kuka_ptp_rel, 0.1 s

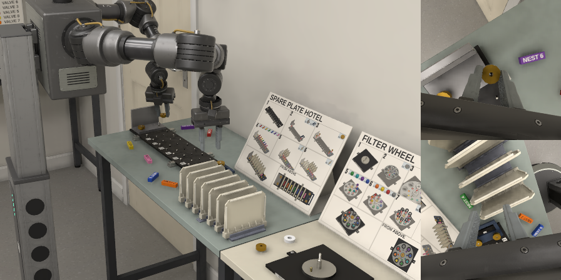R joints 102 62 -116 126 -74 -4 69, 395 -393 193, 0 1 -100, -99 12 0, 39. L joints 86 22 -124 110 -74 -27 54, 470 265 78, 21 28 -94, 81 -59 0, 27. Torso joints 878. Base. Camera -341 -2093 947, 37 85 -37, 92 -40 0

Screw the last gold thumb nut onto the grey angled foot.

R: PTP_REL {A1 -0.01, A2 0.05, A3 -0.01, A4 -0.01, A5 0.02, A6 -0.01, A7 -0.07}
L: PTP_REL {A1 -0.54, A2 -0.11, A3 -0.20, A4 0.34, A5 -0.07, A6 -0.65, A7 0.65}
L: GRIP(0.0)
